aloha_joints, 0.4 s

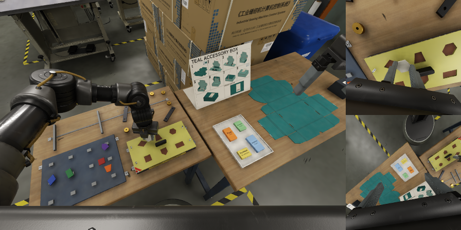R joints -14 141 27 128 -58 39 158, 384 -363 484, 0 0 -100, 0 100 0, 110. L joints 75 15 -108 90 -68 -14 -21, 475 122 59, 0 1 -100, -9 -100 -1, 32. Torso joints 865. Base. Head 0 54. Camera 123 0 743, 58 0 -81, 0 -100 0
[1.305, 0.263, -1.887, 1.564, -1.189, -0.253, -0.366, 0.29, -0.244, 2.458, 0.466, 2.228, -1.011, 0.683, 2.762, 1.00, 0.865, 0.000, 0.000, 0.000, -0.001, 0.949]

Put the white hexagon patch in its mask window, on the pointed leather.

[1.293, -0.037, -1.882, 1.132, -1.186, -0.130, -0.472, 0.25, -0.243, 2.457, 0.466, 2.229, -1.011, 0.684, 2.762, 1.00, 0.865, 0.000, 0.000, 0.000, -0.002, 0.949]
